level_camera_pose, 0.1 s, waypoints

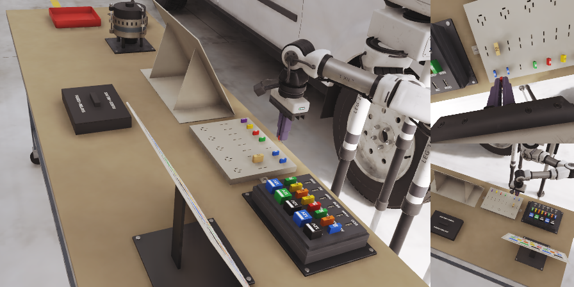R 237 609 1064, 0 100 0, -41 0 91, 4. Base. Camera 687, 5 52 85, 100 -9 0
R559652516500600500459500591004 B500500500

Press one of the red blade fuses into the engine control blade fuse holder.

R564652503501600500459500591000
